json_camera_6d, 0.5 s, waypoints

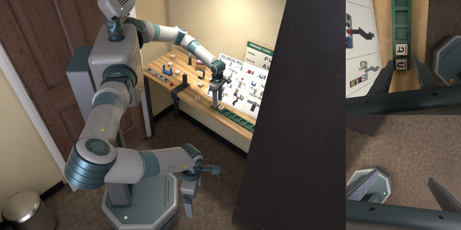R 83 322 1046, 11 72 68, -27 69 -68, 128. L 290 -90 1758, 11 74 67, -60 58 -55, 50. Base. Camera 1249, -4 -71 -70
{"right": {"position": [0.083, 0.322, 1.046], "rotation": [0.957, 0.106, -0.271, -0.268, 0.686, -0.676], "gripper": 0.128}, "left": {"position": [0.290, -0.090, 1.758], "rotation": [0.795, 0.339, -0.503, -0.597, 0.582, -0.552], "gripper": 0.050}, "base": [0.000, 0.000, 0.000]}

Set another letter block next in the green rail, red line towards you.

{"right": {"position": [0.082, 0.320, 1.046], "rotation": [0.957, 0.105, -0.272, -0.268, 0.686, -0.677], "gripper": 0.128}, "left": {"position": [0.190, -0.143, 1.807], "rotation": [0.980, -0.170, 0.105, 0.194, 0.682, -0.705], "gripper": 0.050}, "base": [0.000, 0.000, -0.001]}
